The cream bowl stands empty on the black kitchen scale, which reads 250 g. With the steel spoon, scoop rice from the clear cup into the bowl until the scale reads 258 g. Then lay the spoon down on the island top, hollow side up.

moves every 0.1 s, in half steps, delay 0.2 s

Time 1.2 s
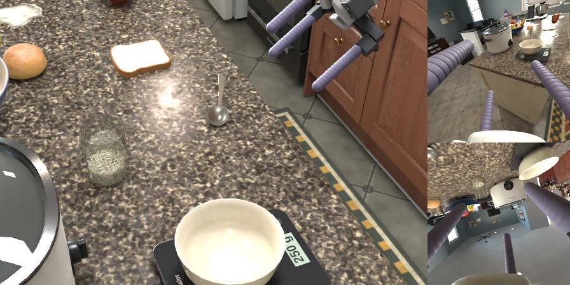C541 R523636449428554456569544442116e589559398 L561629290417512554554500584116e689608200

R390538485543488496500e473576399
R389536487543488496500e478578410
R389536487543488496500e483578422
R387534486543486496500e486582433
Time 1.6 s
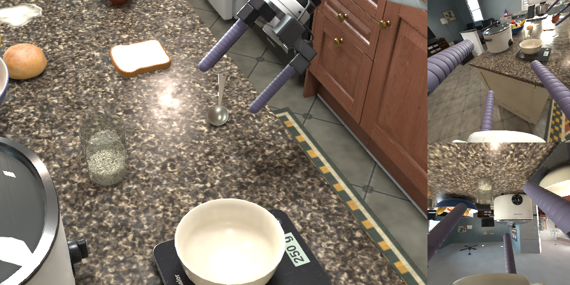C541 R498645445435570469576556467116e580577385 L561629290417512554554500584116e689608200

R387534486543486496500e486584446
R395532488540488497500e489576459
R407528492536490498500e494564469
R429520494527494500500e500544473
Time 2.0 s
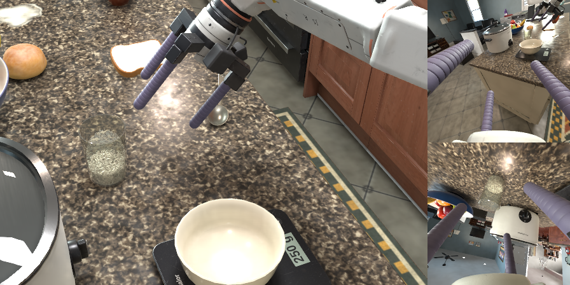C541 R475652442441580486581558494116e574596381 L561629290417512554554500584116e689608200

R453510497518496501500e501528473
R475504501510498501500
hold
hold
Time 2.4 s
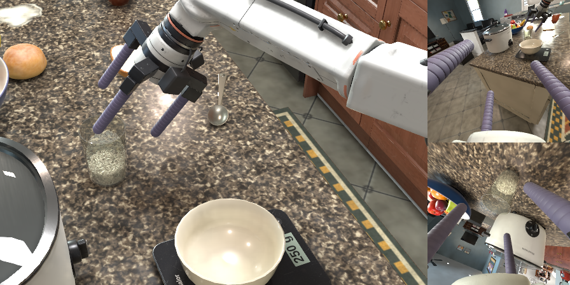C541 R463655440443582495582557506116e572604383 L561629290417512554554500584116e689608200

hold
hold
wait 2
R498502508
hold
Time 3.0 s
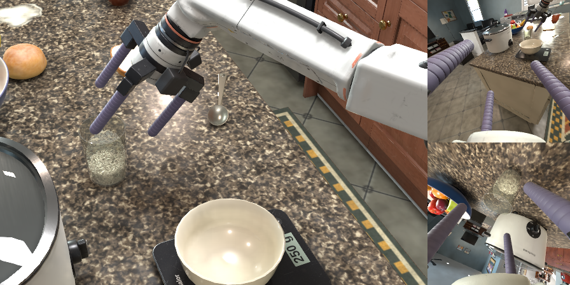C541 R463655440443582496582558506116e572604383 L561629290417512554554500584116e689608200

R500504506
hold
hold
R490518499500500500497
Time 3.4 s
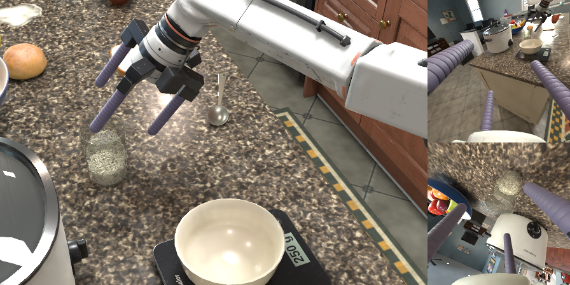C541 R463655441443582496582558506116e572604383 L561629290417512554554500584116e689608200

R482536499500500500493
R473550500
R471554500500500500487e499534489
R473550500
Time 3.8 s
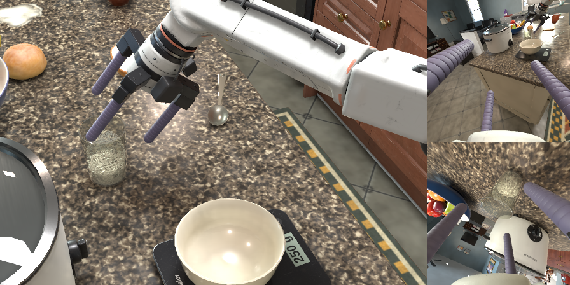C541 R460662440443582496582557506116e571608386 L561629290417512554554500584116e689608200

R477540500500498500477
R483526501
R489518501
hold
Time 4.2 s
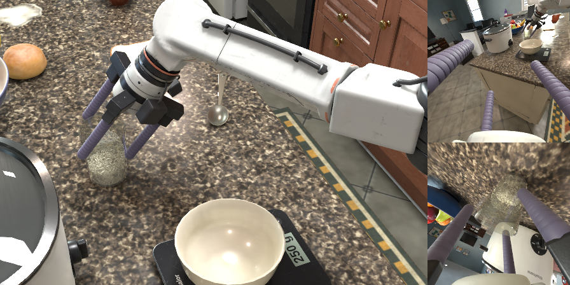C541 R455670440443582496582557506093e570613390 L561629290417512554554500584116e689608200

hold
R499502504500500500490
hold
hold
